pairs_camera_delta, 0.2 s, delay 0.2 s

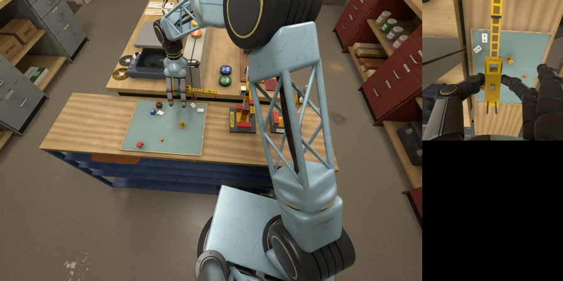R -148 -258 881, 0 47 88, -8 88 -47, 28, tips 0 -26 175, 30 100 175, 0 25 177, -30 96 176. Base. Camera 1698, 0 -49 -87

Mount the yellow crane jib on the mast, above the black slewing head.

position x=+83 y=+6 z=-82 rotation rx=-0.7 ry=+0.4 rz=-0.2 grip=-15 thumb thumb_x=+0 thumb_y=+18 thumb_z=-6 index index_x=+0 index_y=+0 index_z=+0 middle middle_x=+0 middle_y=-27 middle_z=-11 ring ring_x=+0 ring_y=-1 ring_z=+1 | base forward=+0 left=+0 turn_left=+0.0
